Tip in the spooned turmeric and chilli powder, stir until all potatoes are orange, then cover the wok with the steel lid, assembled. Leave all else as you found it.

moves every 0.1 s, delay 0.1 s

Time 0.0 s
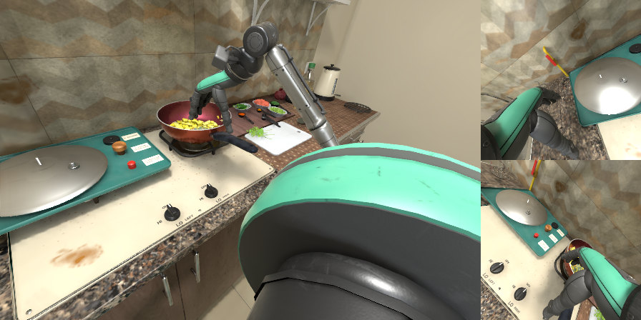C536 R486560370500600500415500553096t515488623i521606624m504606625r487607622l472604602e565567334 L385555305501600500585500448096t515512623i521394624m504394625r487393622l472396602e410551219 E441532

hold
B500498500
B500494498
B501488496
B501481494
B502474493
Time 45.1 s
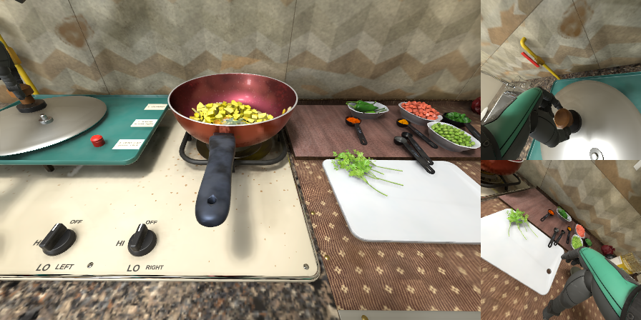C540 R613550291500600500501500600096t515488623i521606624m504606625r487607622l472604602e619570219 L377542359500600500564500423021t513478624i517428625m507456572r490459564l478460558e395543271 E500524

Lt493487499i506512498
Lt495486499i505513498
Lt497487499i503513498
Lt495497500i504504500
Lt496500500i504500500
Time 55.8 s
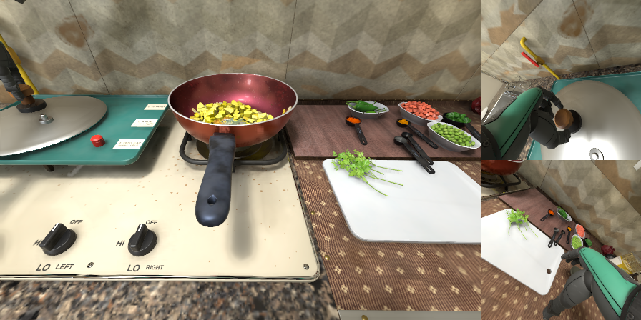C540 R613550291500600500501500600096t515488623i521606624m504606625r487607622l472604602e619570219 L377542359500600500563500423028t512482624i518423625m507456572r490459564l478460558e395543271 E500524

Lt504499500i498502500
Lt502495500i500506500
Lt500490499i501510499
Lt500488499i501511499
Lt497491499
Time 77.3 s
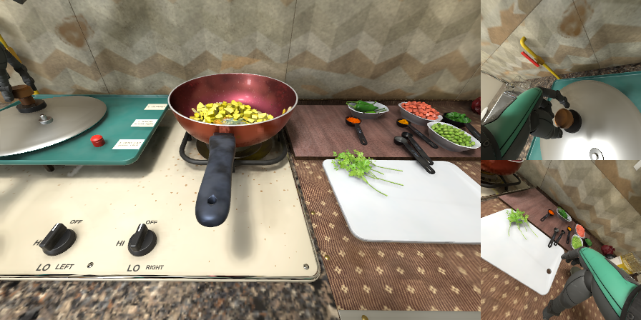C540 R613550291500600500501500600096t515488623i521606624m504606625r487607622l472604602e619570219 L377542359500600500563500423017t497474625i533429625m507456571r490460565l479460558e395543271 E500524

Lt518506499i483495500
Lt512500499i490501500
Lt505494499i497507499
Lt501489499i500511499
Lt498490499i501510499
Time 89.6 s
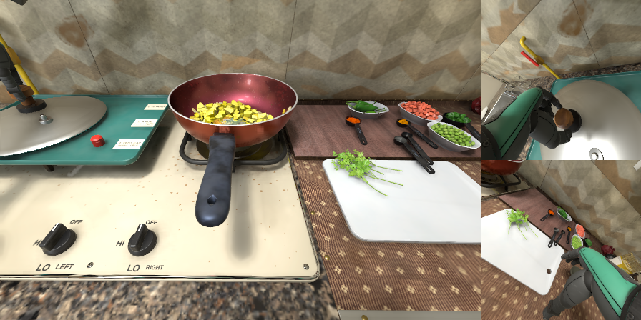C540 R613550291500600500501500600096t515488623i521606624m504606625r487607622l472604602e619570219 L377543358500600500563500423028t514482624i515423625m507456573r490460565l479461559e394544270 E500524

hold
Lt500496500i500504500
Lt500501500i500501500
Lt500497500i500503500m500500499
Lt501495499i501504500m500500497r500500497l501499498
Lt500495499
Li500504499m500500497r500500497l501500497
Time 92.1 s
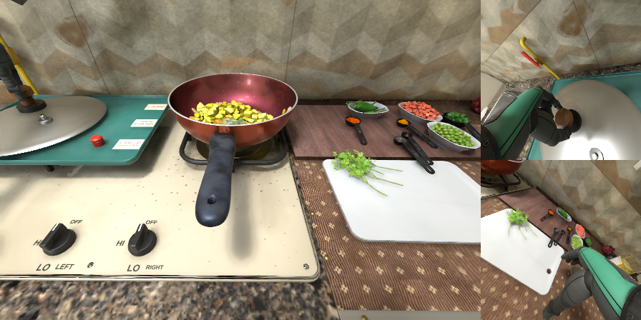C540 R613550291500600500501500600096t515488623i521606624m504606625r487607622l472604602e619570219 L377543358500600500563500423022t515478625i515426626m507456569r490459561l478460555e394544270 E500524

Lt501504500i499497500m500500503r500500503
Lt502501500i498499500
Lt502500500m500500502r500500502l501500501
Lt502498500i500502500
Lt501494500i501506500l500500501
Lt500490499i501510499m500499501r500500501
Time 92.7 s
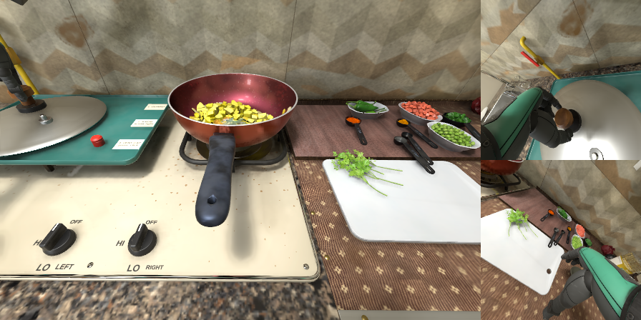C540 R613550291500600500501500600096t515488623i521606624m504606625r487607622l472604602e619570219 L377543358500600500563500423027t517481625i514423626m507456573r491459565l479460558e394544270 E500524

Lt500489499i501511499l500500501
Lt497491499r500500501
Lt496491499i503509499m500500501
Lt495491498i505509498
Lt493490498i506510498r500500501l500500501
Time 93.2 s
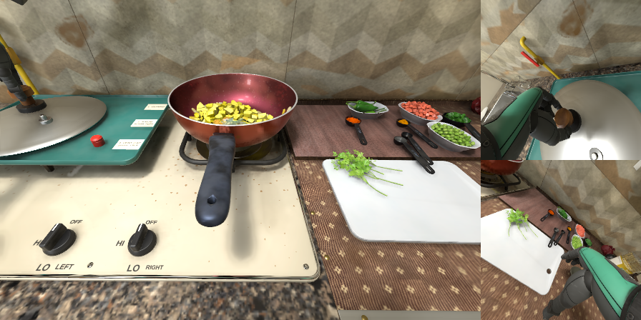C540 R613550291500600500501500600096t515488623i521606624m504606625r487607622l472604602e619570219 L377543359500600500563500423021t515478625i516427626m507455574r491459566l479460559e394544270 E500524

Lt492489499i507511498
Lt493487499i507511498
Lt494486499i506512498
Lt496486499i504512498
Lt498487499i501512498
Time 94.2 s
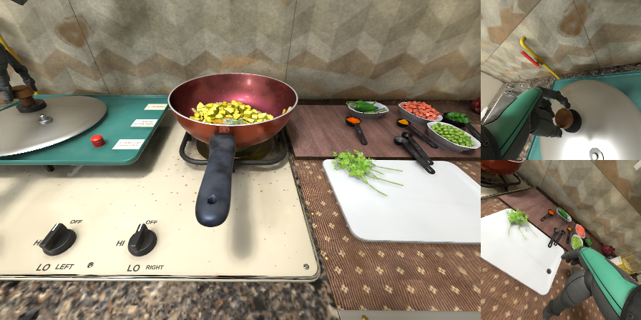C540 R613550291500600500501500600096t515488623i521606624m504606625r487607622l472604602e619570219 L377543358500600500564500423015t494473624i535431625m507456575r491459567l479460560e394544270 E500524

Lt519509500i481492500
Lt517505500i484497500
Lt510499500i492503500
Lt504492499i498509499
Lt501488498i501511499
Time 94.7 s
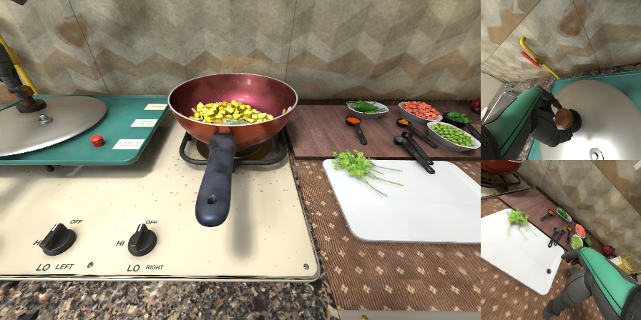C540 R613550291500600500501500600096t515488623i521606624m504606625r487607622l472604602e619570219 L377543358500600500563500423025t517480625i514425626m507456575r491459567l479460560e394544270 E500524

Lt498490499i501509499
Lt497491499i502508499
Lt496491498i504509498
Lt494491498i506509498
Lt493490498i507510498
Lt492488499i506511498
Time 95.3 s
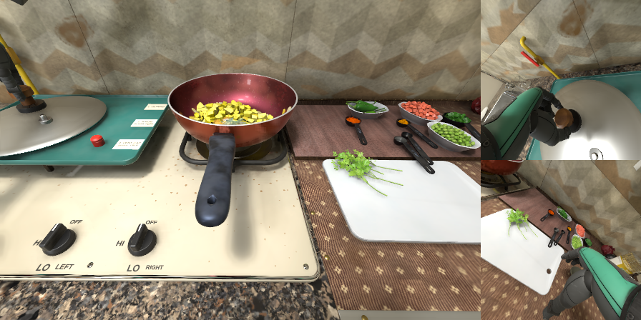C540 R613550291500600500501500600096t515488623i521606624m504606625r487607622l472604602e619570219 L377543358500600500564500423021t513477625i518428625m507456575r491459567l479460560e394544270 E500524

Lt493487499i506512498
Lt495486499i505512498
Lt497487499i502512498
Lt495497500i503502500
Lt495501500i504499500
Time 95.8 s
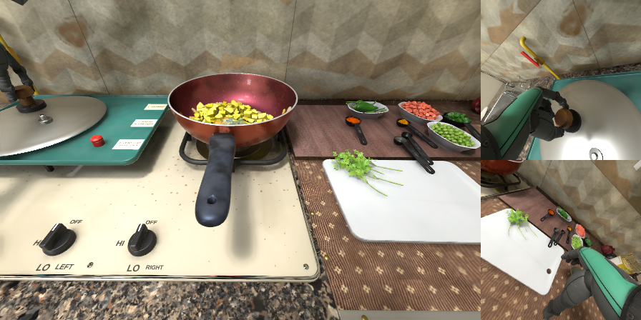C540 R613550291500600500501500600096t515488623i521606624m504606625r487607622l472604602e619570219 L377543358500600500564500423012t499471625i532433625m507456575r491459567l479460560e394544270 E500524

Lt496503499i504498500
Lt501505500i499495500
Lt510509500i491492500
Lt518509500i483491500
Lt519507500i482494500
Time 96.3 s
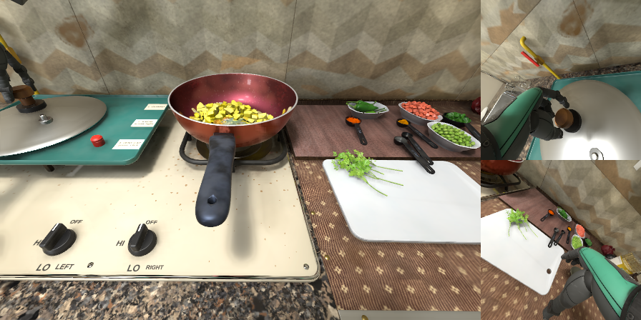C540 R613550291500600500501500600096t515488623i521606624m504606625r487607622l472604602e619570219 L377543358500600500563500423019t498476625i532428625m507456575r491459567l479460560e394544270 E500524

Lt513501500i488500500
Lt505495500i495506500
Lt502489499i500511499
Lt500489499i501511499
Lt498491499
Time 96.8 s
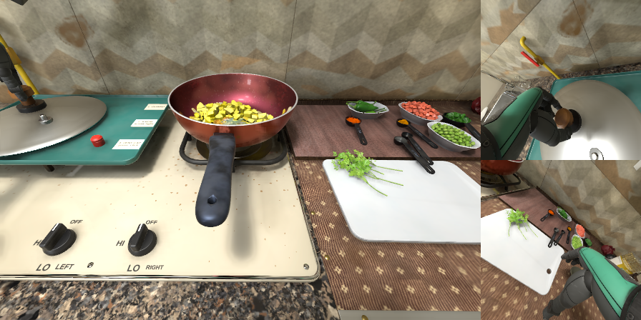C540 R613550291500600500501500600096t515488623i521606624m504606625r487607622l472604602e619570219 L377543358500600500563500423022t517478625i514427626m507456575r491459567l479460560e394544270 E500524

Lt496492498i503509498
Lt494491498i505509498
Lt493490498i507509498
Lt492489498i507510498
Lt493487499i507511498
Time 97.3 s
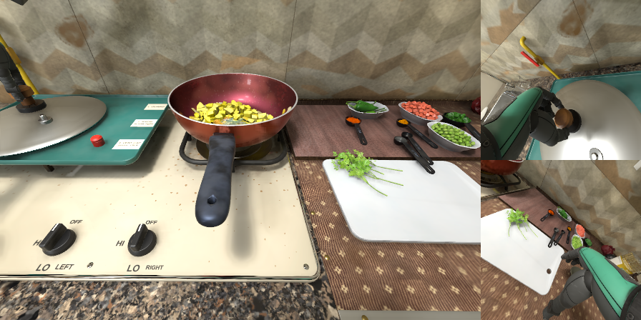C540 R613550291500600500501500600096t515488623i521606624m504606625r487607622l472604602e619570219 L377543358500600500564500423020t510477625i521428626m507456575r491459567l479460560e394544270 E500524

Lt494486499i506512498
Lt496486499i503512498
Li501512498
Lt496500500i504501500
Lt495503500i504498500
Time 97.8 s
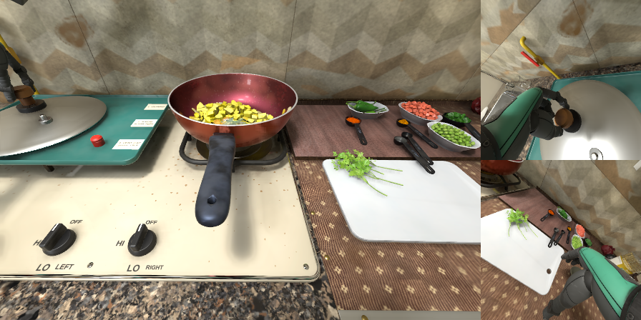C540 R613550291500600500501500600096t515488623i521606624m504606625r487607622l472604602e619570219 L377543358500600500564500423010t498470624i533434625m507456575r491459567l479460560e394544270 E500524

Lt497505500i501495500
Lt505507500i494492500
Lt515509500i486491500
Lt520508500i481493500
Lt516504500i485498500
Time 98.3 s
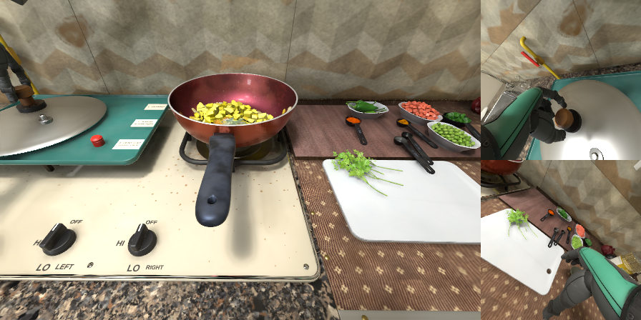C540 R613550291500600500501500600096t515488623i521606624m504606625r487607622l472604602e619570219 L377543358500600500563500423025t505479625i525424625m507456575r491459567l479460560e394544270 E500524

Lt509497500i493504500
Lt503491499i499509499
Lt501488498i501511499
Lt498491498i501509499
Lt497491499i502509499
Lt495491499i504509499
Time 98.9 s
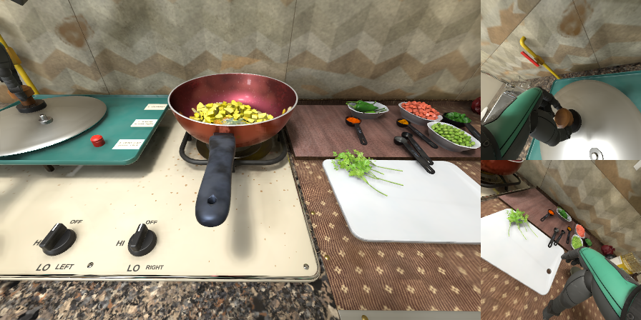C540 R613550291500600500501500600096t515488623i521606624m504606625r487607622l472604602e619570219 L377543358500600500563500423021t516478625i514427625m507456575r491459567l479460560e394544270 E500524

Lt493490498i506509498
Lt492489498i507510498
Lt492488499i507511498
Lt493487499i506512498
Lt495486499i504513498
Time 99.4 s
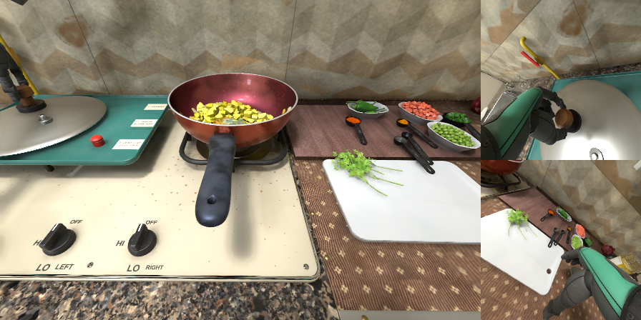C540 R613550291500600500501500600096t515488623i521606624m504606625r487607622l472604602e619570219 L377543358500600500564500423017t504475625i526430626m507456575r491459567l479460560e394544270 E500524

Li502512498
Lt496498500i504502500
Lt495502500i504499500
Lt496503500i503497500
Lt503506500i498494500
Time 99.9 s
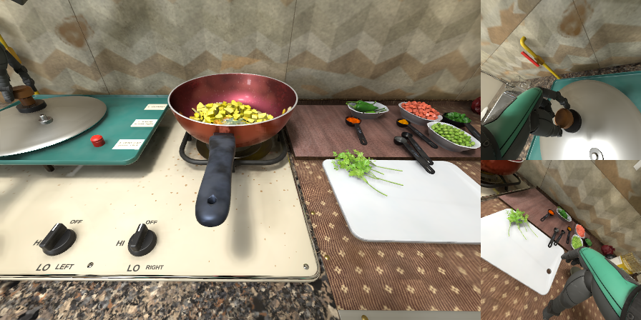C540 R613550291500600500501500600096t515488623i521606624m504606625r487607622l472604602e619570219 L377543358500600500563500423014t494473624i535432625m507456575r491459567l479460560e394544270 E500524

Lt512508500i489491500
Lt519509500i482492500
Lt518507500i482495500
Lt511500500i490501500
Lt505493499i497508499
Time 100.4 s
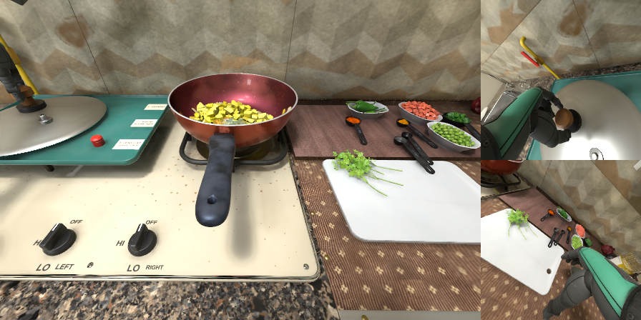C540 R613550291500600500501500600096t515488623i521606624m504606625r487607622l472604602e619570219 L377543358500600500563500423028t515482625i515422626m507456575r491459567l479460560e394544270 E500524

Lt501489499i500512499
Lt498490499i501510499
Li502509499
Lt496491498i503509498
Lt494491498i505509498
Lt493490498i507510498
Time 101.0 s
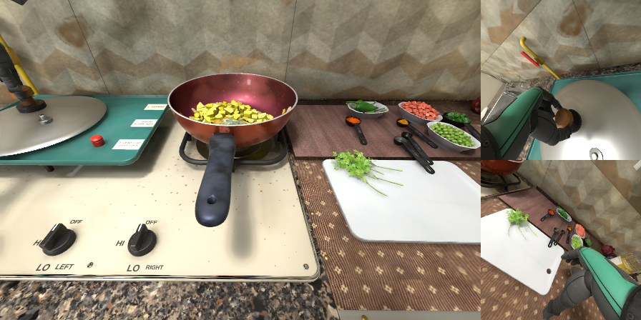C540 R613550291500600500501500600096t515488623i521606624m504606625r487607622l472604602e619570219 L377543358500600500563500423021t515477625i515427626m507456575r491459567l479460560e394544270 E500524

Lt492488499i508511499
Lt493487499i507512498
Lt495486499i505513498
Lt497487499i502512498
Lt495497500i503503500
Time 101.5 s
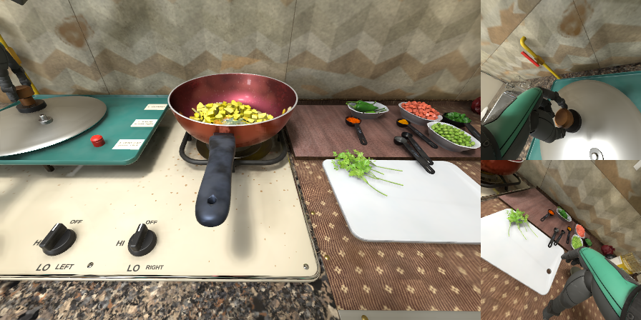C540 R613550291500600500501500600096t515488623i521606624m504606625r487607622l472604602e619570219 L377543359500600500564500423015t501473625i529431626m507456575r491459567l479460560e394544270 E500524

Lt496500500i504500500
Lt496503500i504498500
Lt500504500i501496500
L500500500t507508500i493492500
Lt516509500i484491500
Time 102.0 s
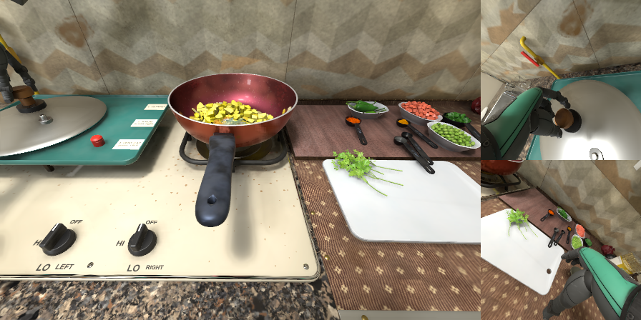C540 R613550291500600500501500600096t515488623i521606624m504606625r487607622l472604602e619570219 L377543358500600500563500423015t495474625i535431626m507456575r491459567l479460560e394544270 E500524

Lt520507500i481494500
Lt514502500i486499500
Lt507496499i494505499
Lt502491499i500510499
Lt500489499i501511499
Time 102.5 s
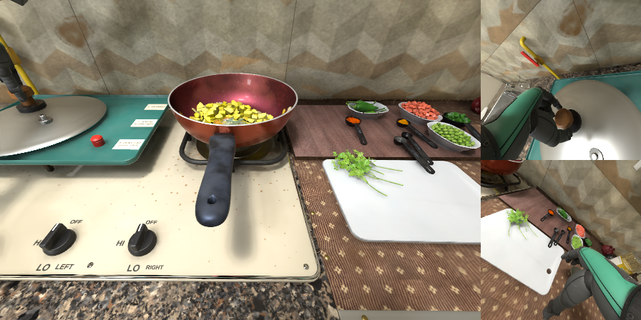C540 R613550291500600500501500600096t515488623i521606624m504606625r487607622l472604602e619570219 L377543359500600500563500423025t517480625i514424626m507456575r491459567l479460560e394544270 E500524

Lt498491499i501509499
Lt496491498i502509498
Lt495491498i505509498
Lt493490498i506509498
Lt492489499i507510499
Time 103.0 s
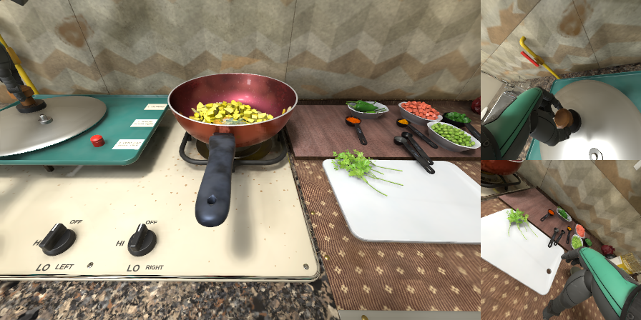C540 R613550291500600500501500600096t515488623i521606624m504606625r487607622l472604602e619570219 L377543359500600500564500423021t513478625i518428625m507456575r491459567l479460560e394544270 E500524

Lt493487499i507511498
Lt494486499i506512498
Lt496486499i504512498
Li501512498
Lt496499500i504501500
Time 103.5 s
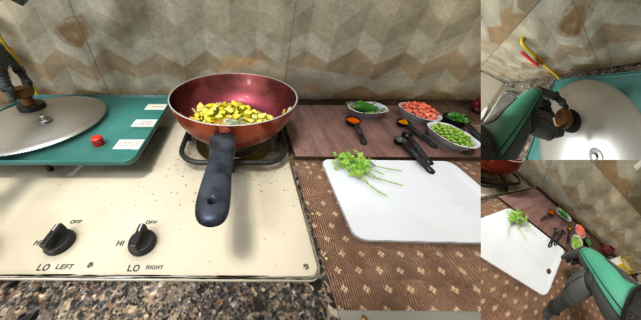C540 R613550291500600500501500600096t515488623i521606624m504606625r487607622l472604602e619570219 L377543359500600500564500423012t499471625i531433625m507456575r491459567l479460560e394544270 E500524

Lt495502499i504498500
Lt497503500i503497500
Lt504507500i497494500
Lt513509500i488491500
Lt519508500i481492500
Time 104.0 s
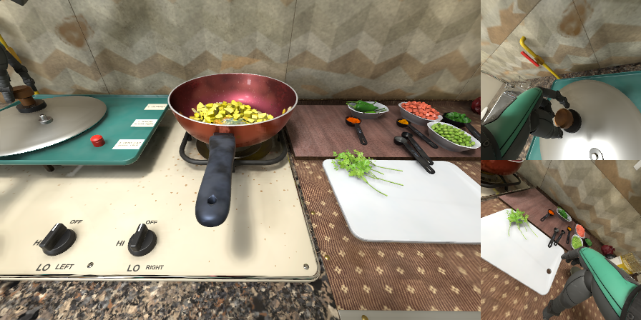C540 R613550291500600500501500600096t515488623i521606624m504606625r487607622l472604602e619570219 L377543359500600500563500423021t500477625i530427626m507456575r491459567l479460560e394544270 E500524

Lt517504500i484497500
Lt510499500i491502500
Lt504493499i498508499
Lt501489498i500511499
Lt498490499i501510499
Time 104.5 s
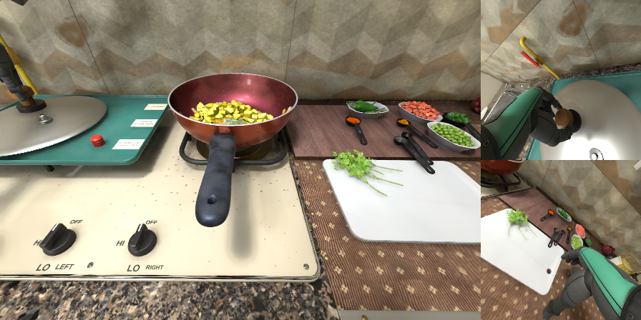C540 R613550291500600500501500600096t515488623i521606624m504606625r487607622l472604602e619570219 L377543359500600500563500423022t517478625i515427625m507456575r491459567l479460560e394544270 E500524

Lt497491499i502509499
Lt496491499i504508499
Lt494490498i505509498
Lt493489498i507510498
Lt492488499i507511498
Lt493487499i506512498
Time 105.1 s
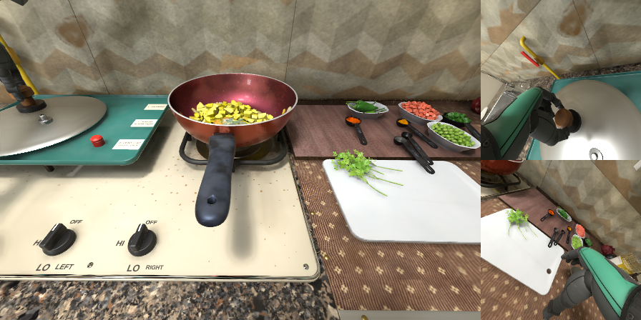C540 R613550291500600500501500600096t515488623i521606624m504606625r487607622l472604602e619570219 L377543359500600500564500423020t510477625i521428626m507456575r491459567l479460560e394544270 E500524

Lt495486499i504512498
Lt497487499i502512498
Lt495497500i504503500
Lt495501500i504499500
Lt496502499i504498500
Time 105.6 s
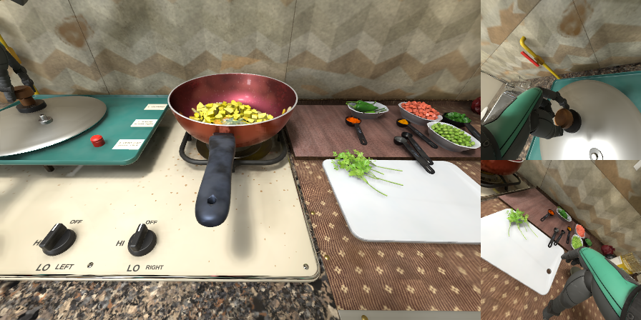C540 R613550291500600500501500600096t515488623i521606624m504606625r487607622l472604602e619570219 L377543359500600500564500423012t497471625i532434626m507456575r491459567l479460560e394544270 E500524

Lt501505500i499495500
Lt509509500i491492500
Lt518509501i483491500
Lt520507500i482494500
Lt513501500i488500500
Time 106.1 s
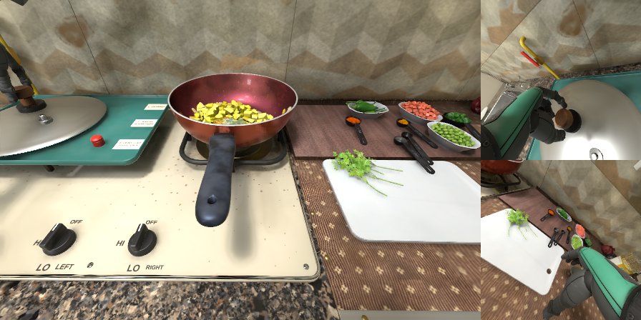C540 R613550291500600500501500600096t515488623i521606624m504606625r487607622l472604602e619570219 L377543359500600500563500423024t504479625i525425626m507456575r491459567l479460560e394544270 E500524

Lt506495499i496506499
Lt501490499i500511499
Lt500489499i501511499
Lt497491499i501509499
Lt496491498i503508498
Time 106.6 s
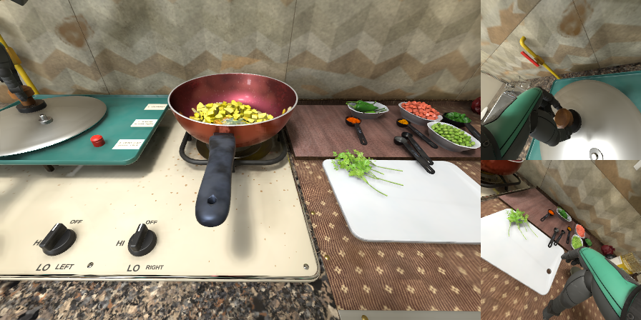C540 R613550291500600500501500600096t515488623i521606624m504606625r487607622l472604602e619570219 L377543359500600500563500423021t517478625i514428626m507456575r491459567l479460560e394544270 E500524

Lt495491498i505509498
Lt493490498i507509498
Lt492489499i507510499
Lt493487499i507511498
Lt494486499i505512498
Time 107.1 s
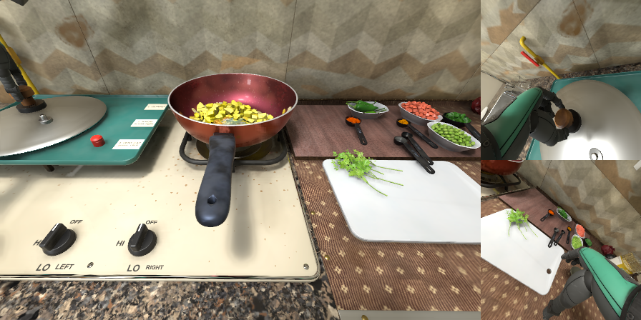C540 R613550291500600500501500600096t515488623i521606624m504606625r487607622l472604602e619570219 L377543359500600500564500423020t508477625i523429626m507456575r491459567l479460560e394544270 E500524

Lt496486499i503512498
Li501511498
Lt496500500i504501500
Lt495503499i504498500
Lt498504500i502496500
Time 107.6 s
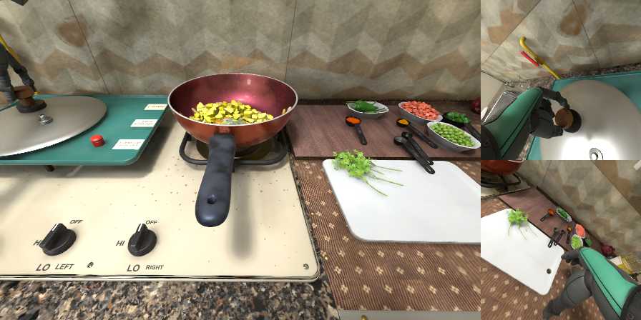C540 R613550291500600500501500600096t515488623i521606624m504606625r487607622l472604602e619570219 L377543359500600500564500423011t497471625i533434625m507456575r491459567l479460560e394544270 E500524

Lt506507500i495492500
Lt515509500i486491500
Lt520508500i481493500
Lt515504500i485498500
Lt508497500i492504500
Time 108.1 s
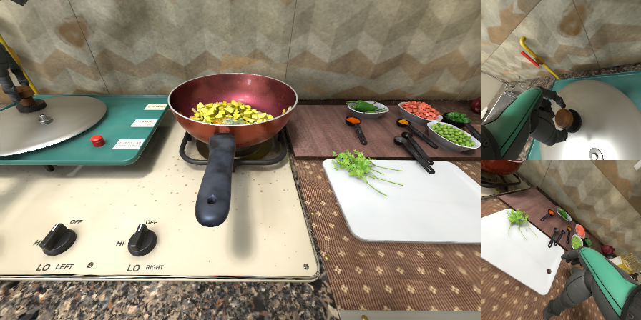C540 R613550291500600500501500600096t515488623i521606624m504606625r487607622l472604602e619570219 L377543359500600500563500423026t509481625i521423626m507456575r491459567l479460560e394544270 E500524

Lt503491499i499509499
Lt501489498i501511499
Lt498491499i501509499
Lt497491499i502509499
Lt495491498i504509498
Lt494490498i506509498
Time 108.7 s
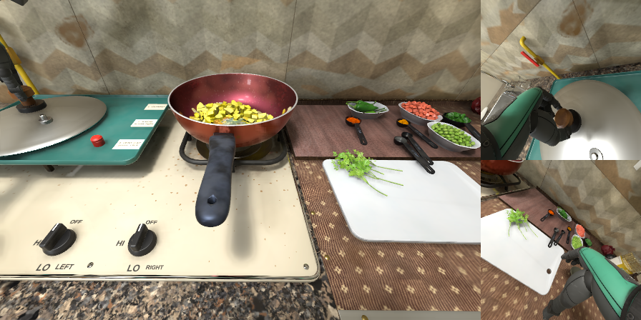C540 R613550291500600500501500600096t515488623i521606624m504606625r487607622l472604602e619570219 L377543359500600500563500423021t516478625i515428626m507456575r491459567l479460560e394544270 E500524

Lt492489498i507510498
Lt492488499i507511498
Lt493486499i506512498
Lt495486499i504512498
Lt498487499i502512498
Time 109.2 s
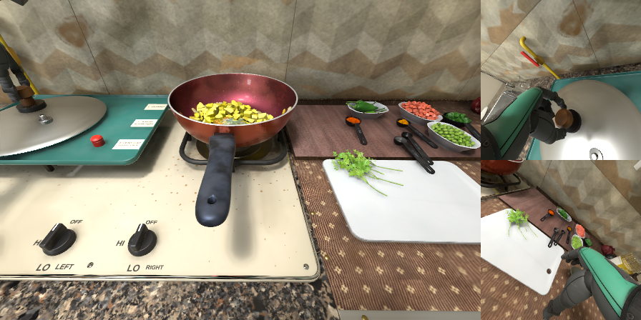C540 R613550291500600500501500600096t515488623i521606624m504606625r487607622l472604602e619570219 L377543359500600500564500423016t502474625i527431625m507456575r491459567l479460560e394544270 E500524

Lt496498500i504502500
Lt496502500i505499500
Lt497503500i503497500
Lt503506500i498494500
Lt511509500i489491500
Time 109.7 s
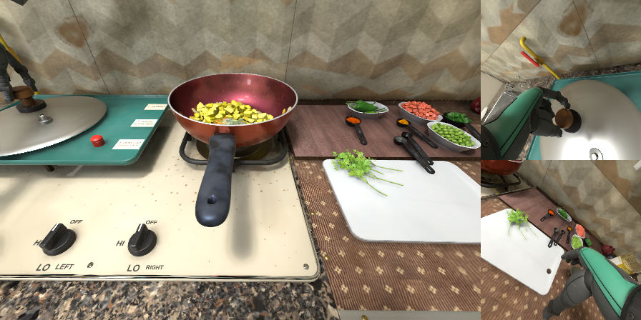C540 R613550291500600500501500600096t515488623i521606624m504606625r487607622l472604602e619570219 L377543359500600500563500423014t494473624i536432625m507456575r491459567l479460560e394544270 E500524

Lt518509500i482492500
Lt518506500i482495500
Lt512500500i490501500
Lt505493499i497507499
Lt501489498i500511499
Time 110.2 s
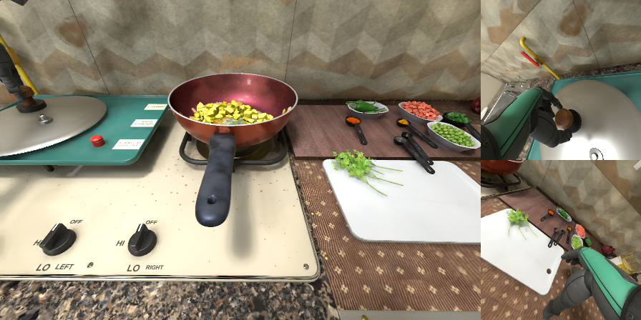C540 R613550291500600500501500600096t515488623i521606624m504606625r487607622l472604602e619570219 L377543359500600500563500423028t516482625i514423626m507456575r491459567l479460560e394544270 E500524

Lt498490498i501510499
Lt497491499
Lt496491499i503509499
Lt494491499i505509499
Lt493490498i507510498
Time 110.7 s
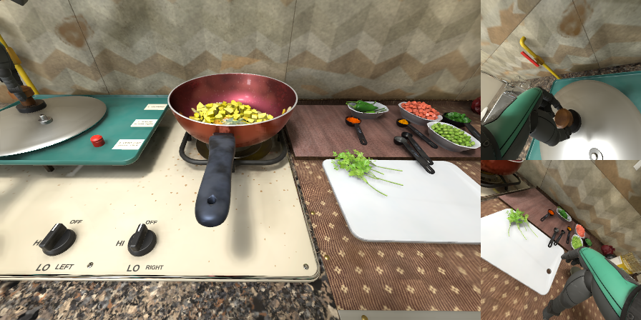C540 R613550291500600500501500600096t515488623i521606624m504606625r487607622l472604602e619570219 L377543359500600500563500423021t514478625i516428626m507456575r491459567l479460560e394544270 E500524

Lt492488499i507511498
Lt493487499i507512498
Lt494486499i505512498
Lt497486499i503512498
Lt495497500i504503500
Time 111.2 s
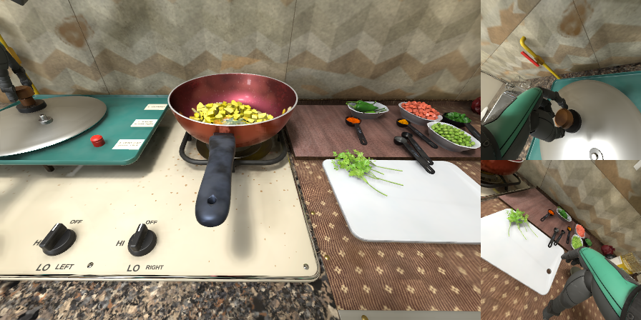C540 R613550291500600500501500600096t515488623i521606624m504606625r487607622l472604602e619570219 L377543359500600500564500423013t500472625i530432626m507456575r491459567l479460560e394544270 E500524

Lt496500500i504500500
Lt496503499i504498500
Lt500504500i501496500
Lt508508500i493492500
Lt516509501i484491500
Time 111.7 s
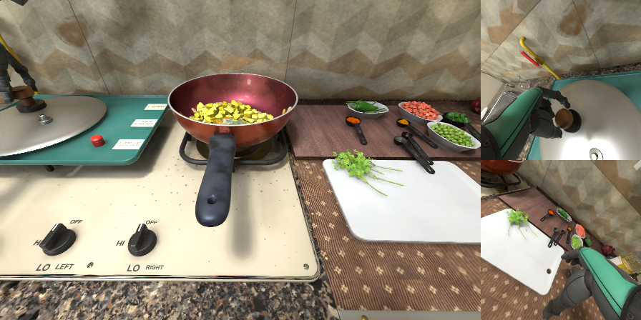C540 R613550291500600500501500600096t515488623i521606624m504606625r487607622l472604602e619570219 L377543359500600500563500423016t495474624i535430626m507456575r491459567l479460560e394544270 E500524

Lt520507500i481494500
Lt514502500i486499500
Lt507496499i494505499
Lt502491499i500510499
Lt500489499i501511499
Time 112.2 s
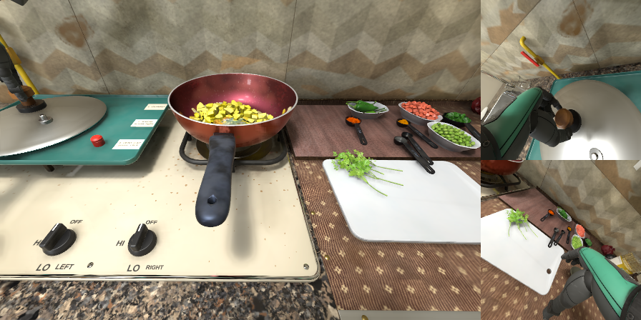C540 R613550291500600500501500600096t515488623i521606624m504606625r487607622l472604602e619570219 L377543359500600500563500423023t517479625i514426625m507456575r491459567l479460560e394544270 E500524

Lt498491499i501509499
L500500500t497491499i503508499
Lt495491498i505509498
Lt493490498i506509498
Lt493489498i507510498
Lt493488499i507511499
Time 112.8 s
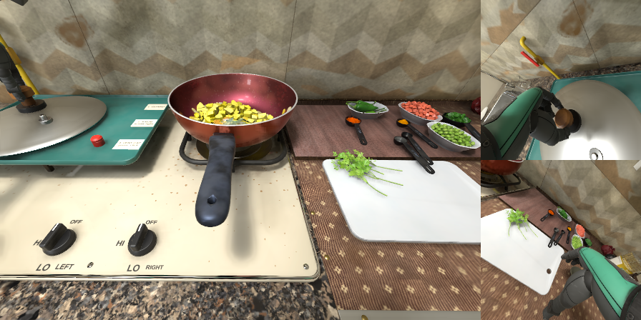C540 R613550291500600500501500600096t515488623i521606624m504606625r487607622l472604602e619570219 L377543359500600500564500423021t512477625i519428625m507456575r491459567l479460560e394544270 E500524

Lt494486499i506512498
Lt496486499i504512498
Lt498487499i501512498
Lt495499500i503501500
Lt495502499i504498500
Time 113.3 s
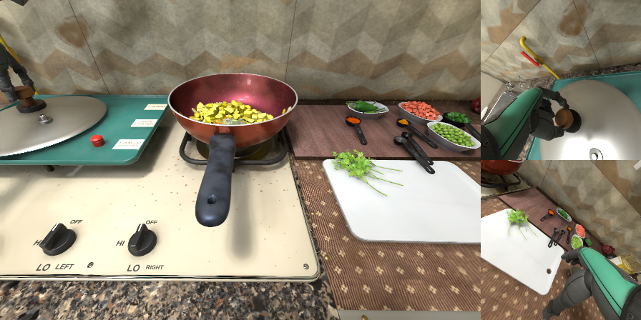C540 R613550291500600500501500600096t515488623i521606624m504606625r487607622l472604602e619570219 L377543359500600500564500423012t499471625i532434625m507456575r491459567l479460560e394544270 E500524

Lt497503500i503496500
Lt504506500i497493500
Lt513509500i487491500
Lt519508500i481492500
Lt517505500i484497500
